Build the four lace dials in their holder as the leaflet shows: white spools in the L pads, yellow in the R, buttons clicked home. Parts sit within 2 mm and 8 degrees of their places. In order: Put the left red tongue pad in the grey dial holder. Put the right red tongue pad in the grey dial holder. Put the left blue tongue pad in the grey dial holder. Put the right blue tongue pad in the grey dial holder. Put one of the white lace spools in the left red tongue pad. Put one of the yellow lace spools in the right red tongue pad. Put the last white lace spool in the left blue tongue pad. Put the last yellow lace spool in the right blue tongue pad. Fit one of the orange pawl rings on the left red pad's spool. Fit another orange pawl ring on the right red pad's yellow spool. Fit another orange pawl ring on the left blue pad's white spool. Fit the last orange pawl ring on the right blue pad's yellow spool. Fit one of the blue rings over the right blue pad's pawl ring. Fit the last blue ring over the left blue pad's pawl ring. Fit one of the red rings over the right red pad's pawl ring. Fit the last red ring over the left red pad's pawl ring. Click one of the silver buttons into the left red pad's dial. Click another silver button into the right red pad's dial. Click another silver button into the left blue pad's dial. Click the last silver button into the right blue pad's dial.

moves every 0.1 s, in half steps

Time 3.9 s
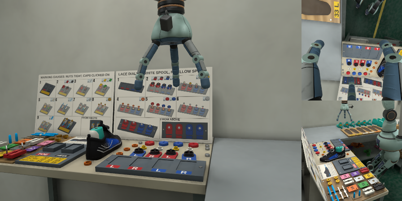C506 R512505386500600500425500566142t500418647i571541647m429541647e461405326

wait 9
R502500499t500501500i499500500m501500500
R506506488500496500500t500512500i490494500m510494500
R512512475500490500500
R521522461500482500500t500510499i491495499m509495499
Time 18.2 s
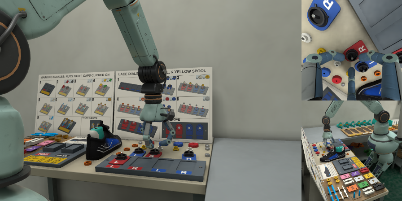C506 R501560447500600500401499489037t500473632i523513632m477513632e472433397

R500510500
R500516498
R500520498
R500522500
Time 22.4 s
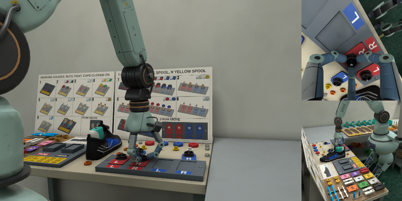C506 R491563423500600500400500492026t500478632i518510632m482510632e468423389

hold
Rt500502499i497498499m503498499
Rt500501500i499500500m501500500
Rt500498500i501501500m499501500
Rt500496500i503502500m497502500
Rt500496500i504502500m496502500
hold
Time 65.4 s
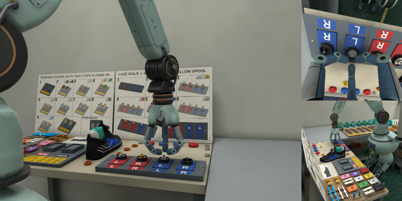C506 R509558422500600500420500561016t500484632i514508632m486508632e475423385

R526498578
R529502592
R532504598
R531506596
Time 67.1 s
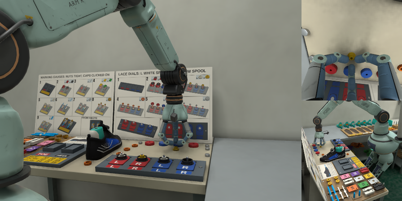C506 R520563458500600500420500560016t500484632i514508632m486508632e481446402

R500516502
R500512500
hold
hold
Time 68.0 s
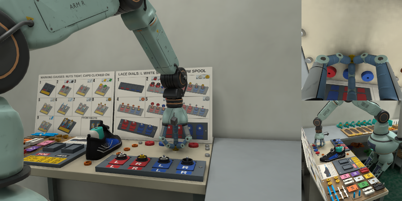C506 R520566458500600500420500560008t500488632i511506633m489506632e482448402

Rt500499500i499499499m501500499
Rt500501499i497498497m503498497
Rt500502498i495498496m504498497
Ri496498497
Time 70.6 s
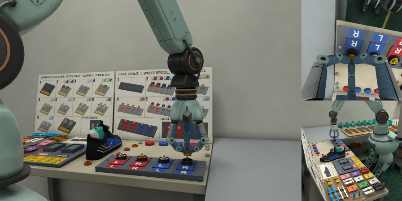C506 R524555413500600500420500561007t500488632i510506632m489505632e482423379

R498508500
R500510500
R502510500
R500510500t500505496i495496496
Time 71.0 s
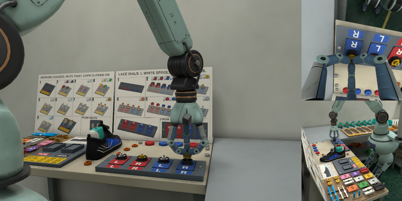C506 R524557412500600500420500560007t500488632i510506632m489505632e482424380

R500512500
R500512500
R500512500
R500510500
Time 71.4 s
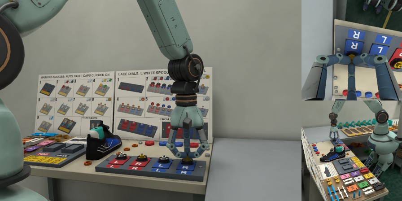C506 R524559412500600500420500560007t500488632i510506632m490505632e484426381

R500508500
hold
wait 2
Rt500503498i498498498m503498498
Rt500501500i499500500m501500500
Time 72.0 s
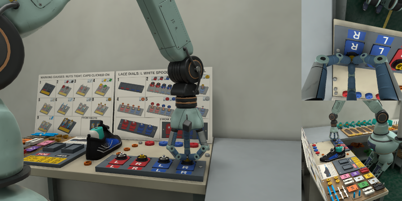C506 R524560412500600500420500560007t500488632i510506632m489505632e484426381

Rt500498500i502501500m498501500
Rt500495500i504502500m496502500
Rt500490500i509505500m492505500
hold
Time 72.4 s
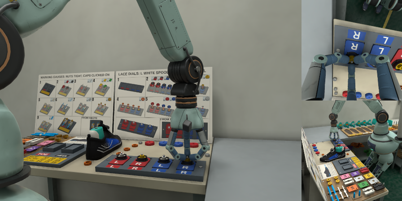C506 R524560412500600500420500561016t500483632i513508632m486508632e484426381

hold
hold
hold
hold
R498496502
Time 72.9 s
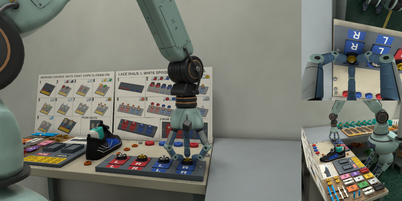C506 R524560412500600500420500561027t500478632i519511632m481510632e484426381

R497486505
R489480516500498500500
R474482536500494500500
R462490556500492500500
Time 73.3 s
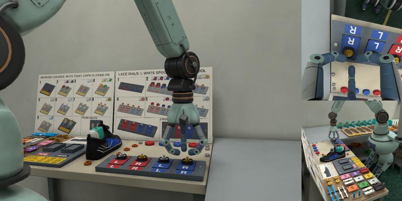C506 R521557417500600500419500559027t500478632i519511632m481511632e481425382

R451498573500492500500
R445502580500490500500
R443504583500490500500
R443506583500490500500
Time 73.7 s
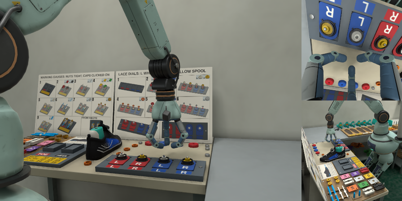C506 R509557433501600499415501553027t500478632i519511632m481511632e475427389

R443508585500490502500
R445508582502490502500
R443508583502490500500
R443508583502490500500
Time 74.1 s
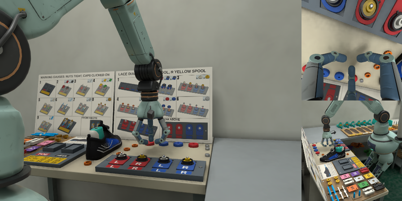C506 R498558450500600499412501547027t500478632i519511632m481511632e469433398

R443508583500490502500
R450508575500490502500
R456508566502492500500
R465508550502494500500
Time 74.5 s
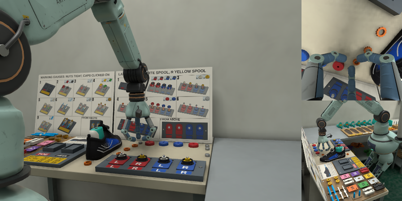C506 R485560469500600499408501540027t500478632i519511632m481511632e464441406

R476508533502496502500
R487506519502496502500
R495502507500498500500
hold
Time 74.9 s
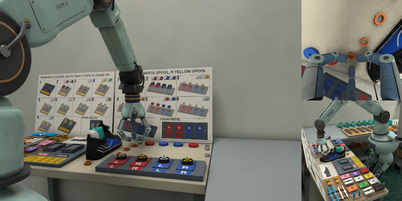C506 R482562473500600500407500537027t500478632i519511632m481511632e462444409

hold
R500508500
R500516500
R500520498
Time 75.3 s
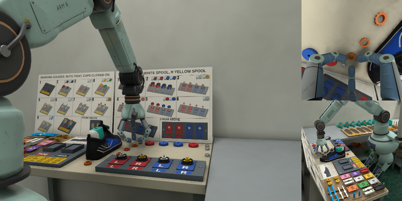C506 R482563473500600500407500537027t500478632i519511632m481511632e462445409

R502520498
R502516500
R500510502
R498506500
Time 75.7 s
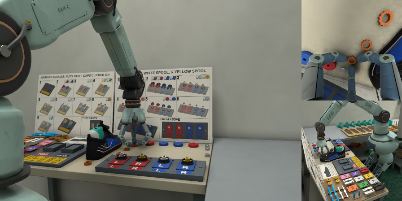C506 R482567473500600500407500538027t500478632i519511632m481511632e463447410

hold
hold
hold
Rt500506500i496498500m504498500
hold
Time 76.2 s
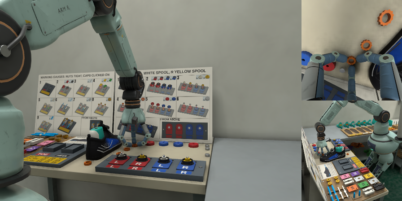C506 R482567473500600500407500538023t500481632i517510632m483510632e463447411

Ri496498500m504498500
Rt500503500i496497500m504498500
Rt500499500i499499499m501499499
Rt500501498i497498497m504498497
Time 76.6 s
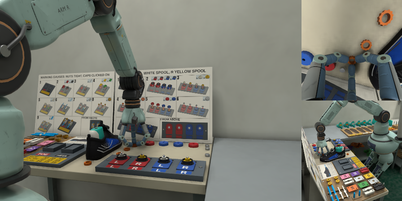C506 R482567473500600500407500538018t500483632i515508633m485508633e463447410

Rt500502498i496498497m504498497
Ri496498498m504498498
R502496500t500504499i495498498m505497498
R500488500t500504498i494497497m505497497
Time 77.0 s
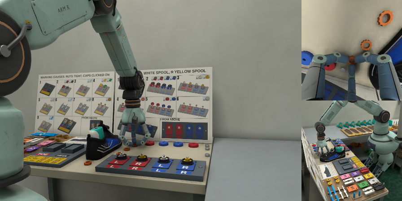C506 R482566473500600500407500538017t500483632i515508632m486508632e463446410

R498478492t500505497i493497496m506496496
R496466478i493496496
R493462456
R491466433m506495496
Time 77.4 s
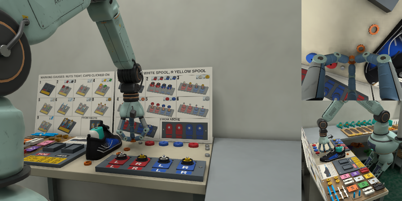C506 R481559466500600500407500537017t500484632i515508632m486509632e462439406

R488472417
R486476411
R486482409
R486484409
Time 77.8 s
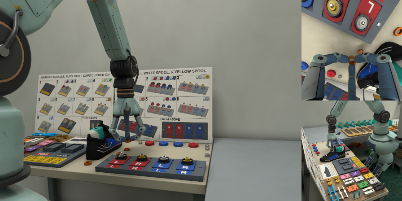C506 R478555446500600500407500537017t500483632i515508633m486508632e460426395

R487486413
R488490421
R491496434
R493502453
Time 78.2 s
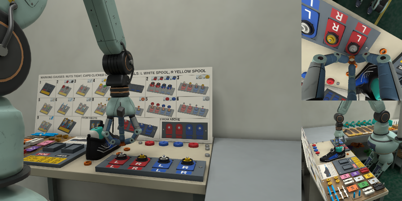C506 R475553430500600500407500538017t500483632i515508633m486508632e458417386

R496508470
R498514488
R500514498
Ri492497495m505494496
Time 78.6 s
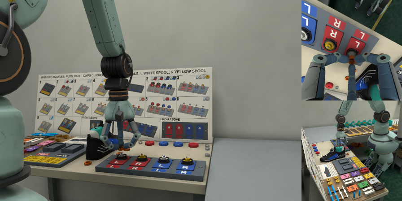C506 R475555428500600500407500538017t500483632i515508633m486508632e458417386

hold
hold
R500502500
R500504500
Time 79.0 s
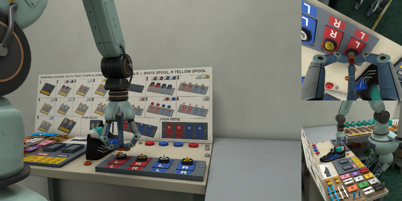C506 R475555428500600500407500538017t500483632i515508632m486508633e459418386

R500508500
R500510500
R500510500
R500510500
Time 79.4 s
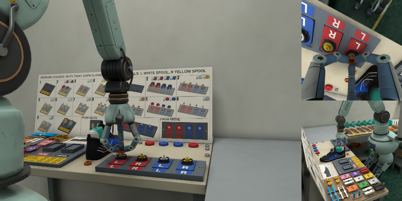C506 R475557428500600500407500538017t500483632i515508632m486508633e459419388

R500510500
R500510500
R500508500
R500506500
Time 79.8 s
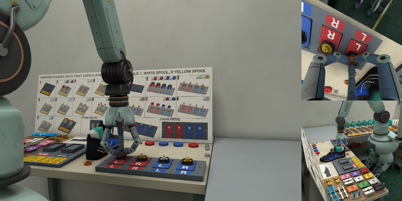C506 R475560428500600500407500538017t500483632i515508632m486508633e460420389

R500506500
R500506500
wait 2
Rt500503498i496498498m503496498
Rt500501500i499500500m501499500
Rt500498500i502501500m498501500
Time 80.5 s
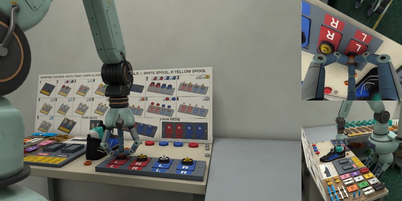C506 R475560428500600500407500538017t500483633i515508632m486508633e460421390

Rt500496500i504502500m496502500
Rt500496500
Rm497502500
Ri501501500
hold
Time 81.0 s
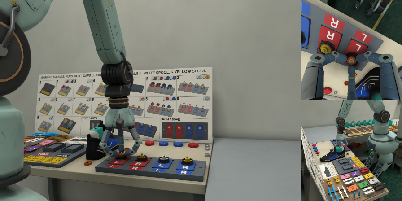C506 R475560428500600500407500538026t500479632i518510632m482510632e460421390

R500496500
R500486498
R496474489502496500500
R490464469502488500500
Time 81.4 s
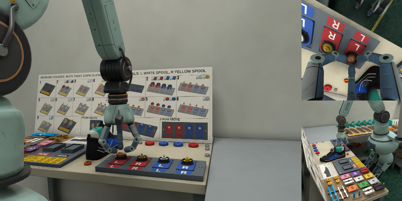C506 R474556426500600501406500535026t500479632i518510632m481510633e459418387

R478458451502480500500
R457460437500474500500
R436466445500470500500
R418478478502468500500
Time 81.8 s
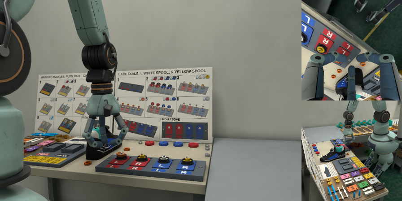C506 R464548414501600502401500515026t500479632i518510632m481510633e452409375

R412496518502468500500
R425518554500468498500
R446538568500470500500
R469552559502474500500
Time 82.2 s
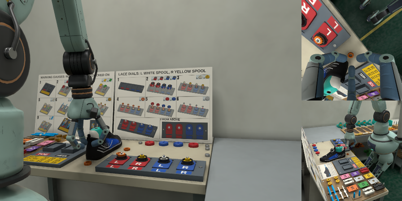C506 R449553425502600503400502492026t500479632i518510632m481511633e446412381

R485554540502478500500
R496544519502486500500
R500530508502492502500
hold
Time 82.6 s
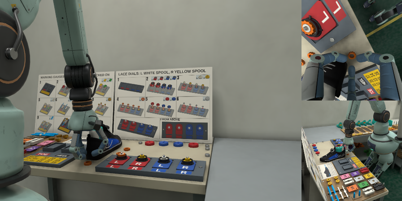C506 R448562429501600504402502482026t500479632i518510632m481511633e446419391

R500502500
hold
hold
R500508500
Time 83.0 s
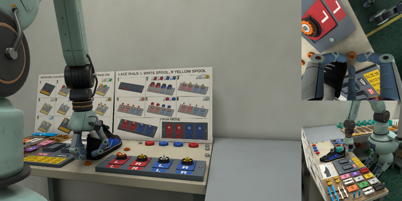C506 R448562429501600504402502482026t500479632i518510632m481511633e446419391

R500516498
R500520498
R500520500
R500516502
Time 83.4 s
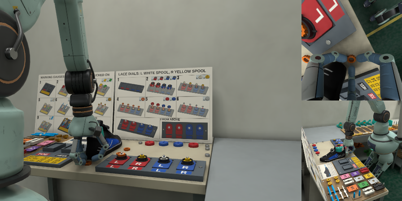C506 R448566429501600504402502482026t500479632i518510632m481511633e447422394

R500510500
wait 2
R500500500
hold
Rt500505500i496498500m504498500
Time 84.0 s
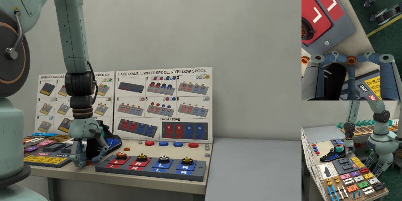C506 R448567429501600504402502482026t500479632i518510632m482510633e447422395

hold
Rt500505500i496498500m504498500
Rt500504500i496498500m504498500
Rt500500499i498499499m502499499
